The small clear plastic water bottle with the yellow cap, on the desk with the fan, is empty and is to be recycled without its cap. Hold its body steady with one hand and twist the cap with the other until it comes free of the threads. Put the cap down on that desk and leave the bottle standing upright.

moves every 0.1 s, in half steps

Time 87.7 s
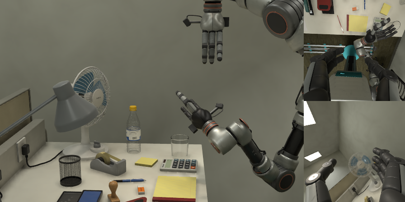C513 R531593660446450568537558572092t500444645i523554647m500554647r477554647e625670655 L549545613500600500513500599053t500536645i523466647m500466647r477399631e588508542

B503446475
B504441472
B505438471
B508435470
B510433469
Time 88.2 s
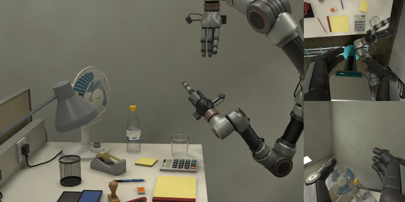C513 R542593708453450573544558568092t500444645i523554647m500554647r477554647e635670693 L555545659500600500524500597053t500536645i523466647m500466647r477399631e586508584

B510433468
B512434468
B514437470
B514440472
B514444473
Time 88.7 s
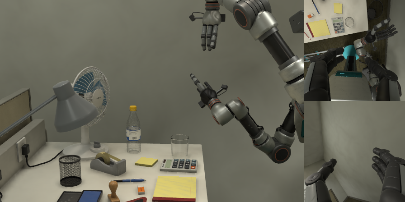C513 R556593760462450578552558562092t500444645i523554647m500554647r477554647e646670734 L563545709500600500535500594053t500536645i523466647m500466647r477399631e585508631

B515450475
B514456478
B512463482
B510470485
B507478489
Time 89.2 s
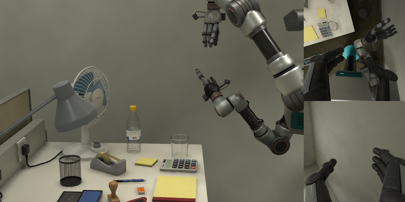C513 R566593794469450581557558558092t500444645i523554647m500554647r477554647e655670760 L569545743500600500543500590053t500536645i523466647m500466647r477399631e585508663

B506487493
B503495497
hold
hold
hold
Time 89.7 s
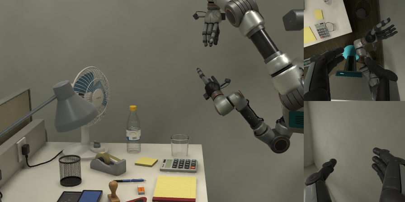C513 R568593798470450581558558557092t500444645i523554647m500554647r477554647e656670764 L570545747500600500544500590053t500536645i523466647m500466647r477399631e585508667

hold
hold
hold
hold
hold
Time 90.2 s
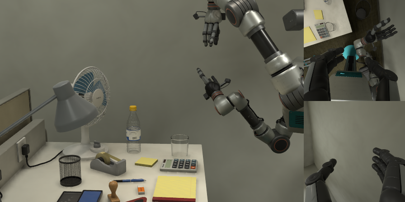C513 R568593798470450581558558557092t500444645i523554647m500554647r477554647e656670764 L570545747500600500544500590053t500536645i523466647m500466647r477399631e585508667

hold
R470514499508492499500 L484510496500506500500
R440526495519484497500 L469520489498512500500
R419538490525478494500 L453526487498518500500
R405546484528470490500 L446530484498522500500
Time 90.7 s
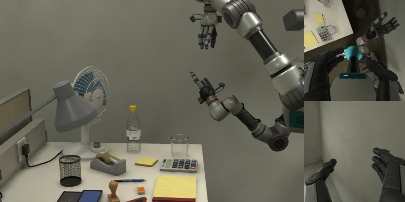C513 R556598797461442571552549569092t500444645i523554647m500554647r477554647e655669771 L564549745500600499551501586053t500536645i523466647m500466647r477399631e581510666

R403548471528466488500 L444530481498522500500
R408548464527462484500 L444528481500522502500
R414548455525460480500e491478557 L444528481500522502500
R419546445522458477500e490476553 L444528481498524500500
R426546438520456475500 L444526481498524500500
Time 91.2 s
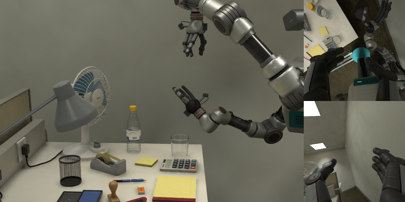C513 R531610785432436537529523593092t500444645i523554647m500554647r477554647e652663785 L549557740500600498569502572053t500536645i523466647m500466647r477399631e572516663

R433544431518456472500 L442526481500524500500
R441540424514456472500 L442524481500526502500
R447538419515456470500e482472538 L444524481500526502500
R454538416513456470500e475462547 L442522481500526500500
R457538413513456470500 L442522481500526500500
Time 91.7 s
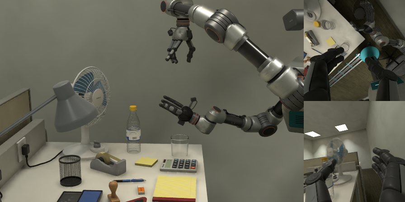C513 R515622763411454497493507599092t500444645i523554647m500554647r477554647e647656795 L533563735499600498585502553053t500536645i523466647m500466647r477399631e564523661

R459536411513456468500 L442524481500526500500
R461534409513458466500 L442522481500528500500e484520498
R462536413515462466500 L446520482500526500500
R465534424517470466500 L454518483500524502500
R468528441517480470500 L462516486502520502500
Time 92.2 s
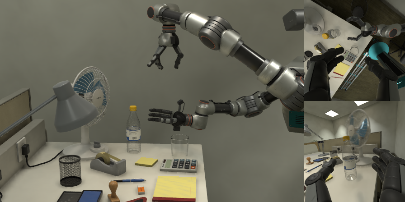C513 R504633739409484461460502592092t500444645i523554647m500554647r477554647e629632807 L518570730499600498595501530053t500536645i523466647m500466647r477399631e559529660

R474522460516488476500 L471512490502514500500
R484514475511492483500e453418501 L483508493500510500500
R490506488507496491500e470442499 L490504497
Re484468500 L498502500500502502500
R498500498501500496500
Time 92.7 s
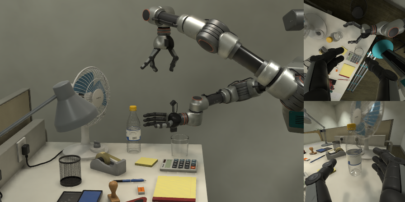C513 R499637733411499455455500589092t500444645i523554647m500554647r477554647e618615807 L513572728499600499598502522053t500536645i523466647m500466647r477399631e557531660

R500500498500500498500 L500500500500500500500
hold
hold
hold
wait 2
R500502498
